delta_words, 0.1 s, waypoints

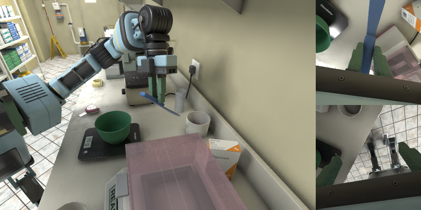R -298 203 196, 0 100 0, -60 0 -80, 110. L -3 244 430, 2 96 -28, 74 -21 -64, 21. Camera 465, 0 53 85, 100 1 0

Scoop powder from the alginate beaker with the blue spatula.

R right 0 L right 61 up 12 away 32 tipnear 9 ccw 9 tipleft 3 close 21
